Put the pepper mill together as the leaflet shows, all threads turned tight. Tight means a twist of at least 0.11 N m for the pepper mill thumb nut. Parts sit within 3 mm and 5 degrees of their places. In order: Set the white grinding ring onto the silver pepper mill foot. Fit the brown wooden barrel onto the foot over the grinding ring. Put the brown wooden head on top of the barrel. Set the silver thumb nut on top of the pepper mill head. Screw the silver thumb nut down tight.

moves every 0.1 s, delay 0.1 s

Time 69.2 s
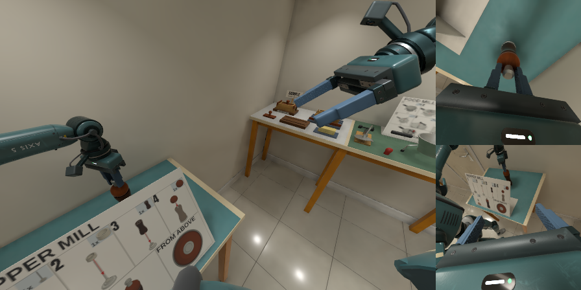C534 R543526321421561509516507598110e623550283 L412599338501600500404501527029e381535269

hold
hold
L500499500500478500500e500495499
L500499500500456500500
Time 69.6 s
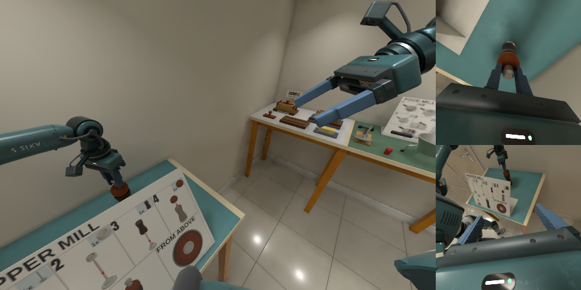C534 R543526321421561509516507598110e623550283 L412599338500600500403500525029e381535269

L500499500500445501500
L500500500500445501500
L500499500500445500500
L500498500501445500500e500495499
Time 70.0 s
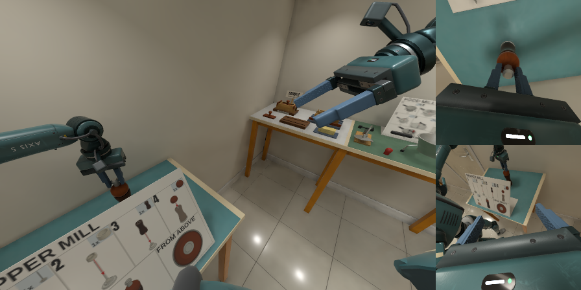C534 R543526321421561509516507598110e623550282 L412599338500600500413500450029e381534270

L500499500500445500500
L500499500500445500500
L500499500500444500500
L500499500500444500500e500494498
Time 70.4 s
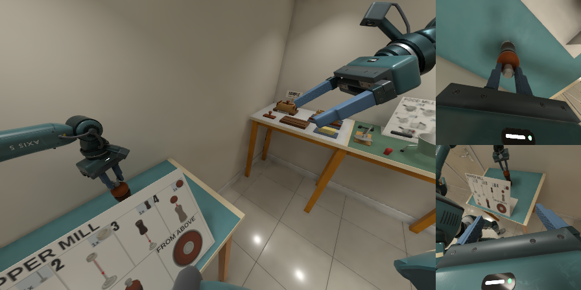C534 R543526321421560509516507598110e623550282 L411599338500600500475500403029e381532270

L500499500500445500500
L500499500500445500500
L500499500500445501500
L500499500500445501500
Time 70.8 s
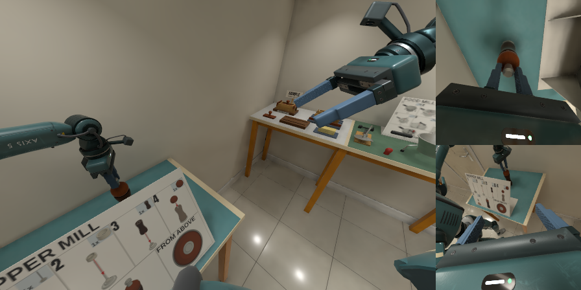C534 R543526321421561509516507598110e623550282 L411598338501600500551500414029e381531270

L500499500500445500500
L500499500500445500500e501495500
L500500500500445500500
L500500500500445501500
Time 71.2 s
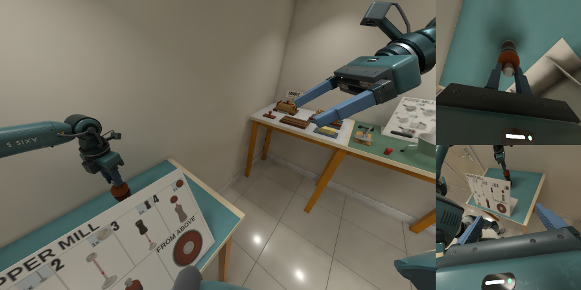C534 R543526321421561509516507598110e623550283 L411598338500600500594500467029e382530270

L500500500500444500500
L500500500500444500500e501495500
L500500500500445500500
L500500500500445501500
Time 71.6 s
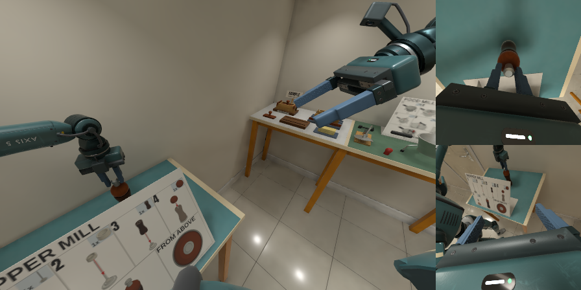C534 R543526321421561509516507598110e623550282 L411598338501600500585500553029e382528270

L500500500500445501500
L500500500500449500500
L500500500500467500500e502495501
L500500500500487500500
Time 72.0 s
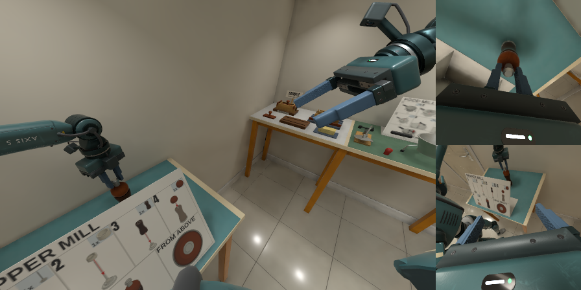C534 R543526321421561509516507598110e623550282 L411598338500600500527500596029e382527270

hold
L500500499500500500471
hold
hold
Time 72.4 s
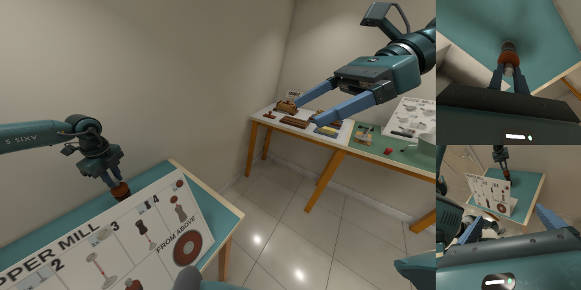C534 R543526321421561509516507598110e623550282 L412598338500600500522500598022e383526270

hold
L500500500500504500500
L500501500500522500500
L500501500500542500500
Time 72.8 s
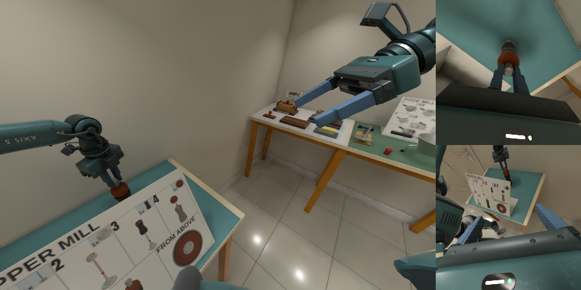C534 R543526321421561509516507598110e623550282 L412598338500600500527500596021e383526270

L500502500500553500500
L500502500500555500500
L500503500500555500500
L500503500500555500500e499502499
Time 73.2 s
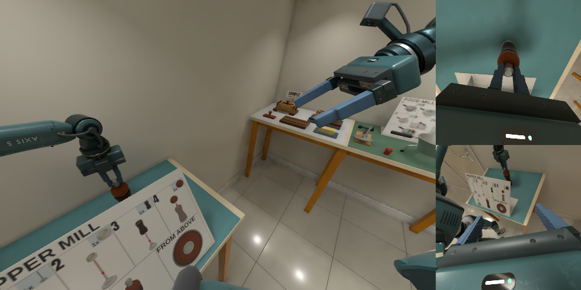C534 R543526321421560509516507598110e623550283 L412598338500600500585500553021e382528270

L500503500500555499500
L500504500500556500500
L500504500500556500500
L500505500499555499500
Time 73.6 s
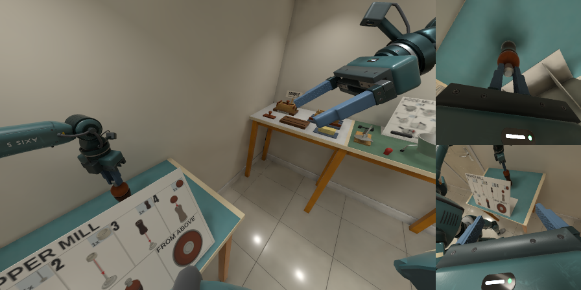C534 R543526321421560509516507598110e623550283 L411598338500600501599500486021e382529270

L500505500499555500500e500502500
L500505499500556500500
L500505499499556500500
L500505500499555500500
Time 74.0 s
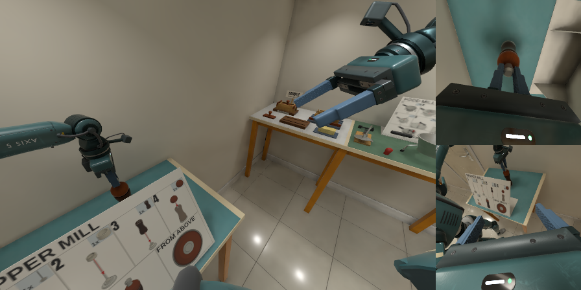C534 R543526321421560509516507598110e622550283 L411598338500600501551501414021e381530270

L500505500499555500500
L500505499499555500500
L500505499499555500500e500503501
L500505499499556500500e500501500
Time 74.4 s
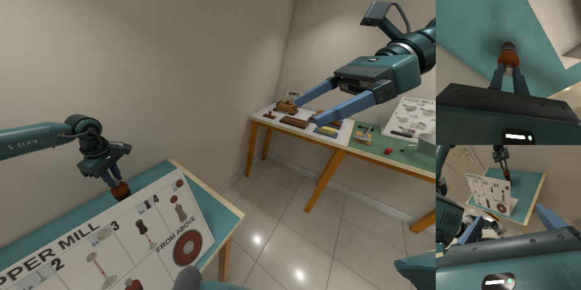C534 R543526321421560509516507598110e622550283 L411598338500600501475501403021e381532270

L500505499499555500500e500501500
L500505499499555500500e500502500
L500505499499555500500
L500505499499556500500
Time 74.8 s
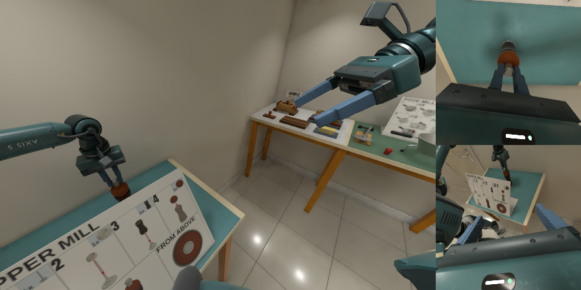C534 R543526321421560509516507598110e622550283 L411598338500600501419501441021e381532269

L500505499499556500500
L500505499499552500510
L500505499499533500508
L499504500500513500500
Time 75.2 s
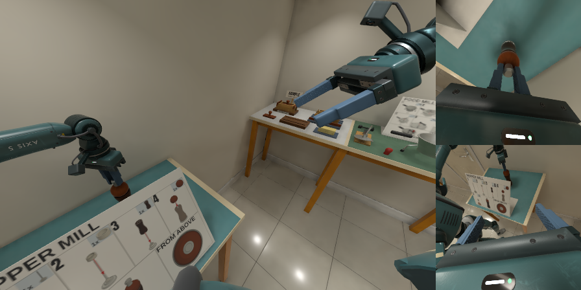C534 R543526321421560509516507598110e622550283 L412599338500600500402500522027e381534269

hold
L500499500
hold
hold
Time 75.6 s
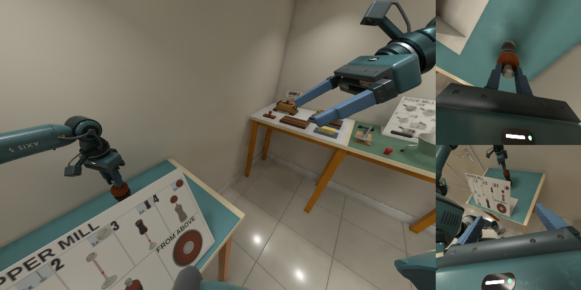C534 R543526321421561509516507598110e622550283 L411599338500600500404500527029e381534269

L500499500500478500500
L500499500500456500500e501495501
L501499500500446500500
L501499500500445500500
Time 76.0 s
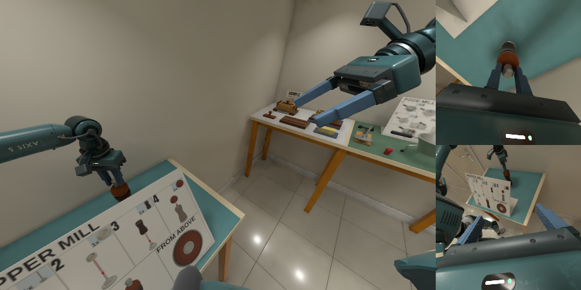C534 R543526321421561509516507598110e623550283 L411599338500600501401500488029e381534269

L500499500500444500500
L500499500500445500500
L500499500500445500500e502495502
L500499500500445500500
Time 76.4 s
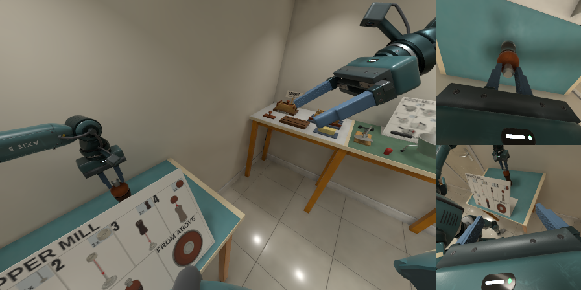C534 R543526321421561509516507598110e623550282 L412599338500600500439500421029e381533269

L500498501500444500500
L500499500500444500500
L500499500500445500500
L500500500500445500500e501495500
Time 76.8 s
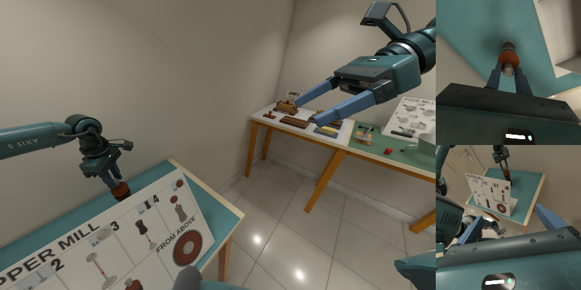C534 R543526321421561509516507598110e623550283 L412598338500600500515500401029e381532269

L500500500500445500500
L501500500500445500500
L500500500500445500500
L500500500500445501500e501495500
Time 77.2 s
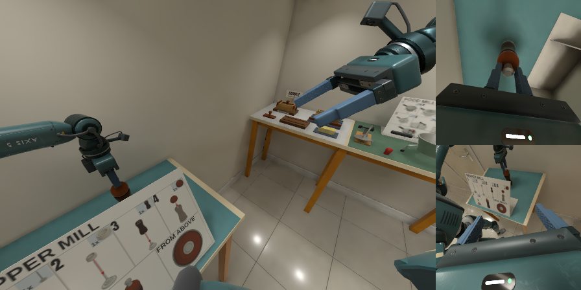C534 R543526321421561509516507598110e622550283 L412598338501600500581500441029e382530270

L500500500500445501500
L501500500500445500500
L500501500500444500500
L499500500500444500500e501495500
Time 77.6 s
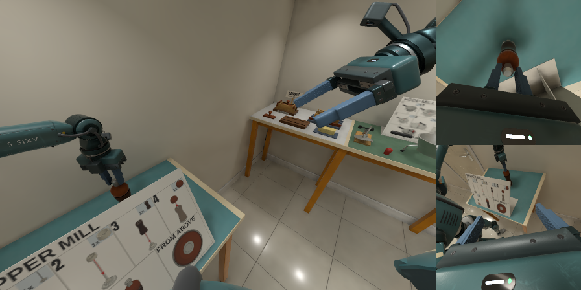C534 R543526321421560509516507598110e623550282 L412598338500600500599500516029e382529270

L500500500500445500500
L500499500500445500500
L500500500500445500500
L500500500500448501500e503494502
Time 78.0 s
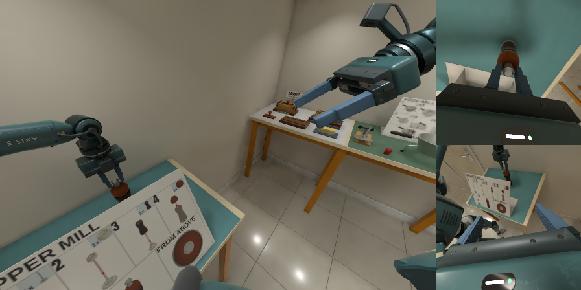C534 R543527321421560509516507598110e623550282 L412598338500600500558500582029e382528270

L500500500500467501500
L500500500500487500500
hold
L500500500500500500471
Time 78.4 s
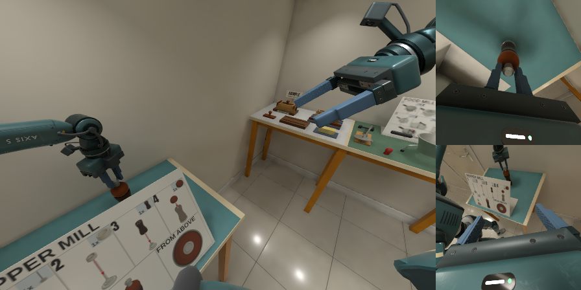C534 R543526321421561509516507598110e623550282 L412598338500600500521500598029e383526270

L500500500
hold
hold
L500500500500504500500
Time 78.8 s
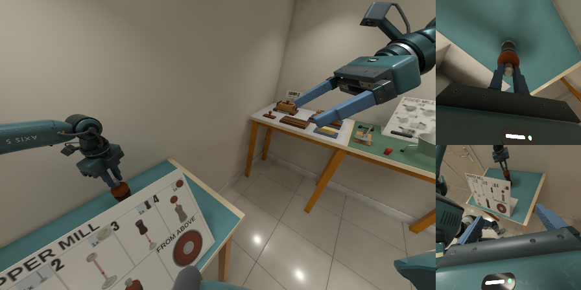C534 R543526321421561509516507598110e623550282 L412598338500600500522500598021e383526270

L500501500500522500500
L500501500500542500500
L500501500500553500500
L500502500500555500500
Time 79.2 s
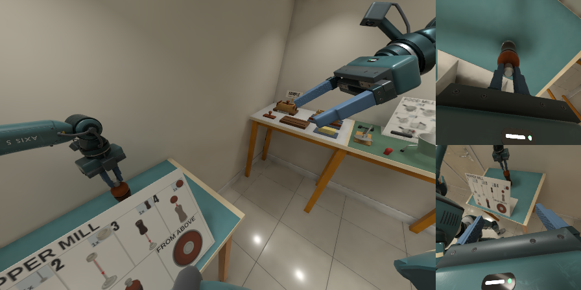C534 R543526321421560509516507598110e623550282 L412598338500600500558500582021e382527270

L500502500500555500500
L500503500500556500500e499502499
L500503500500556500500
L500504500500555500500
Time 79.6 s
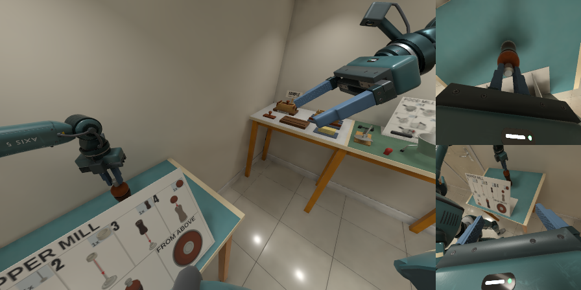C534 R543526321421560509516507598110e623550283 L412598338500600501597500526021e382529270

L500504500499555500500
L500505500499555500500
L500505500500555500500e500503501
L500505500500555500500e500503501
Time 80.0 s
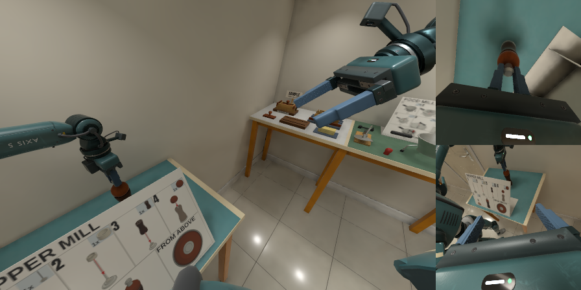C534 R543526321421560509516507598110e623550283 L412598338500600500581500441021e382530270

L500505500499556500500e500504501
L500505500499556500500e500504501
L500505499500555500500e499502499
L500505499500555500500
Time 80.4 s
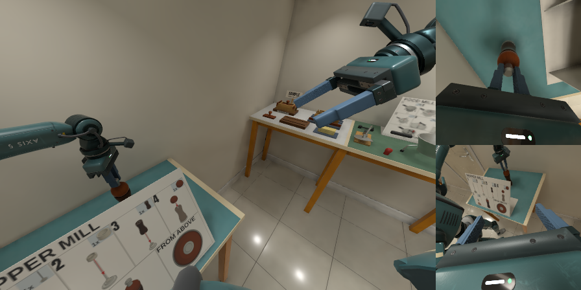C534 R543526321421560509516507598110e623550283 L411598338500600501514501401021e381531270

L500505500499555500500
L500505500499555500500
L500505500499556500500
L500505499499556500500
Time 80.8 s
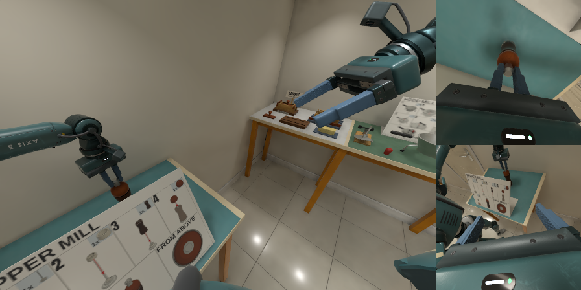C534 R543526321421560509516507598110e623550283 L412598338500600501440501420021e381532270

L500505499499555500500e500501500
L500505499499555500500
L500505500499555500500
L500505500499552500510
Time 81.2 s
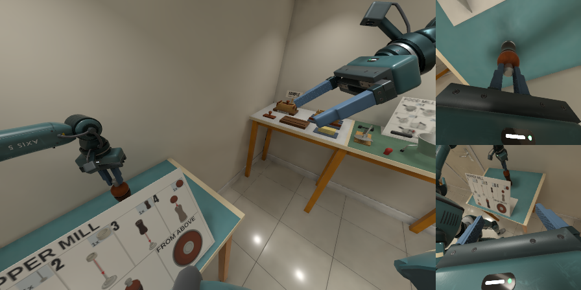C534 R543526321421560509516507598110e622550283 L412598338500600501401500488021e381533270

L500505499500533500508
L500504500500513500500
hold
hold
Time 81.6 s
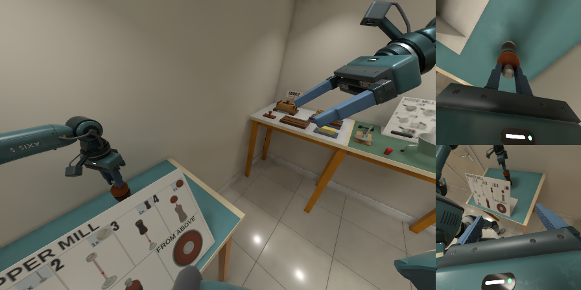C534 R543526321421561509516507598110e623550282 L412599338500600500404500527029e381534269

L500499500
hold
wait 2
L500500500500478500500
L500499500500456500500e501496501
